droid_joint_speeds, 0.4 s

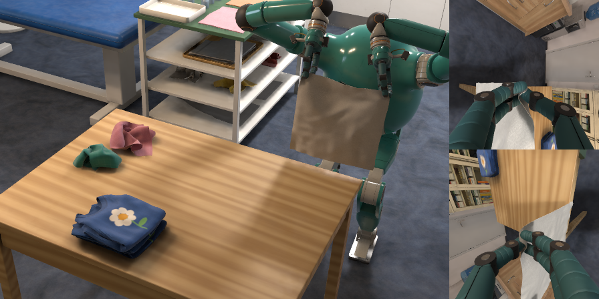R joints 150 68 -67 112 -95 93 76, 543 -94 1086, 70 11 -70, -71 1 -71, 0, tips 0 -5 146, 12 2 146, -12 4 147. L joints 158 62 -80 109 -100 113 78, 543 159 1085, 66 37 -66, 71 -1 70, 0, tips 0 3 142, 12 -4 144, -12 -7 145. Torso joints 277. Base. Camera 2283 458 1978, -75 -36 -55, -45 89 2

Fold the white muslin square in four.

[-0.19, 0.05, -0.04, 0.22, -0.14, -0.11, 0.14, 1.00, 0.000, 0.000, 0.000, 0.000, 0.000, 0.000, 0.000, 0.000, 0.000, -0.17, 0.03, -0.03, 0.21, -0.07, -0.07, 0.20, 1.00, 0.000, 0.000, 0.000, 0.000, 0.000, 0.000, 0.000, 0.000, 0.000, 0.000, 0.000, 0.000, 0.000]
